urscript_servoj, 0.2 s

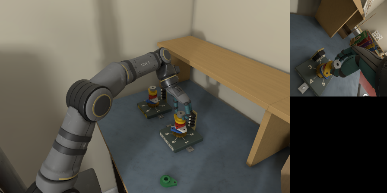R joints -28 33 -1 64 -35 94 108, 521 120 124, 0 0 -100, 17 -98 0, 29, tips 12 18 105, 20 58 105, 5 59 105. Torso joints 455. Base. Camera 166 -340 584, 35 76 -55, 89 -44 -4
servoj([-0.4818, 0.5729, -0.0118, 1.1256, -0.6062, 1.6400, 1.8864])
rq_move(165)
set_thumb([0.012, 0.018, 0.105])
set_index([0.020, 0.058, 0.105])
set_middle([0.005, 0.059, 0.105])
set_torso([0.455])
set_base([0.000, 0.000, 0.0000])

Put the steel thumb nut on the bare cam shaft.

servoj([-0.4128, 0.3011, 0.0543, 1.5189, -0.6795, 1.1838, 1.4735])
rq_move(140)
set_thumb([0.012, 0.014, 0.105])
set_index([0.020, 0.064, 0.105])
set_middle([0.005, 0.063, 0.105])
set_base([0.000, 0.000, -0.0001])
